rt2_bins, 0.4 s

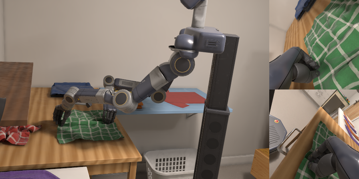R 440 -65 835, 6 5 -100, -46 89 1, 0, tips 15 33 124, 21 45 124, 2 48 126, -12 46 122, -28 49 110. L 679 64 838, 23 9 -97, -49 87 -4, 0, tips 16 -39 125, 23 -53 126, 2 -51 126, -12 -47 122, -28 -49 109. Base. Camera 66 1504 1493, 15 -95 -27, -98 -18 9

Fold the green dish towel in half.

0 127 128 151 130 125 128 255 128 128 128 128 128 128 128 128 128 128 128 128 128 128 128 128 128 151 130 124 128 255 128 128 128 128 128 128 128 128 128 128 128 128 128 128 128 128 128 128
